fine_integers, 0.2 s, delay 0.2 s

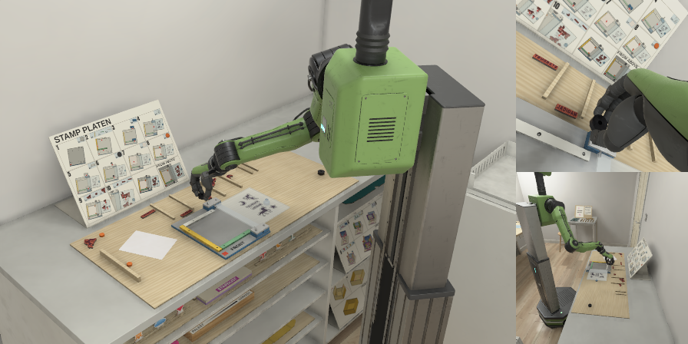R 366 -504 80, 0 -9 -100, 53 -84 8, 18, tips 15 31 124, 24 65 125, 6 64 125, -10 43 56. Base. Camera 462 1115 1067, -14 -86 -49, -99 16 2
36644,-50449,7972,29298,8475,-387,1841,1537,3129,12372,2385,6544,12516,635,6395,12494,-988,4293,5552,0,0,0

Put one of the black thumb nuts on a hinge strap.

36637,-50451,7982,29305,8472,-383,382,1666,4456,11959,2268,5834,12339,617,5786,12278,-986,4255,5586,-1,0,-114
